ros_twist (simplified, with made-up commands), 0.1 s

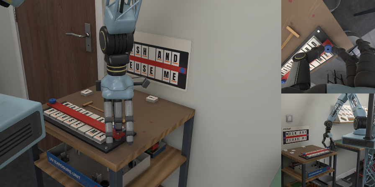R 499 -120 71, 0 -1 -100, -87 -49 0, 20, tips 0 -23 175, 30 95 176, 0 20 178, -30 97 176. Base. Camera -215 -483 524, 85 34 -40, 38 -92 2

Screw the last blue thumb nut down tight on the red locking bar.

twist: {linear: {x: -0.004, y: -0.002, z: -0.018}, angular: {x: 0.00, y: 0.00, z: 0.00}}
gripper: {position: 0.006}
thumb: {thumb_x: 0.000, thumb_y: 0.000, thumb_z: 0.000}
index: {index_x: 0.000, index_y: 0.000, index_z: 0.000}
middle: {middle_x: 0.000, middle_y: 0.000, middle_z: 0.000}
ring: {ring_x: 0.000, ring_y: 0.000, ring_z: 0.000}
cmd_vel: {linear: {x: 0.000, y: 0.000}, angular: {z: 0.00}}
